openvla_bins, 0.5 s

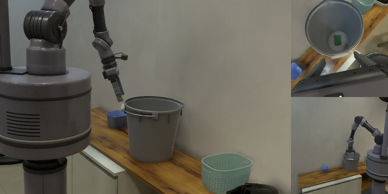R -118 -6 1725, 30 92 24, 2 25 -97, 108. Camera 1129, 5 -97 -25

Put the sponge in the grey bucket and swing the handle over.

126 129 129 128 128 128 251
